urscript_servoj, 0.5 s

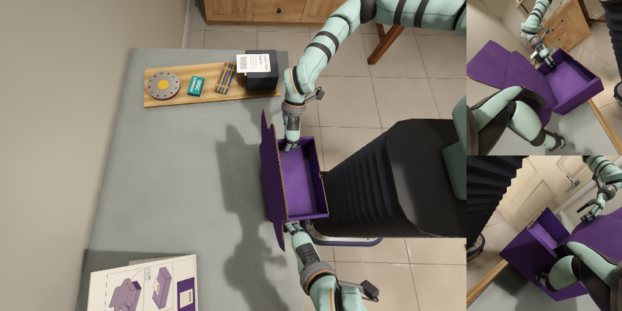R joints 48 52 -58 102 102 -60 -28, 431 -112 861, 8 2 -100, 1 100 2, 4, tips 12 35 102, 19 49 103, 4 52 103. L joints 56 71 -58 111 110 -57 -10, 444 185 952, 0 0 -100, -34 94 0, 60, tips 13 -3 105, 18 -75 105, 4 -76 105. Torso joints 285. Base. Camera 592 174 1533, 1 -33 -94, -100 -2 0
servoj([0.8439, 0.9070, -1.0162, 1.7832, 1.7809, -1.0422, -0.4879]) # right
rq_move(244) # right
set_thumb([0.012, 0.035, 0.102]) # right
set_index([0.019, 0.049, 0.103]) # right
set_middle([0.004, 0.052, 0.103]) # right
servoj([0.9756, 1.2367, -1.0186, 1.9429, 1.9151, -0.9916, -0.1664]) # left
rq_move(65) # left
set_thumb([0.013, -0.003, 0.105]) # left
set_index([0.018, -0.075, 0.105]) # left
set_middle([0.004, -0.076, 0.105]) # left
set_torso([0.285])
set_base([0.000, 0.000, 0.0000])

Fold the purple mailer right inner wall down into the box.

servoj([0.8384, 0.9124, -1.0166, 1.7949, 1.7735, -1.0379, -0.4820]) # right
rq_move(255) # right
set_thumb([0.020, 0.063, 0.085]) # right
set_index([0.017, 0.030, 0.093]) # right
set_middle([0.004, 0.040, 0.097]) # right
servoj([0.9730, 1.2400, -1.0183, 1.9491, 1.9123, -0.9894, -0.1638]) # left
rq_move(64) # left
set_base([0.000, 0.000, -0.0004])
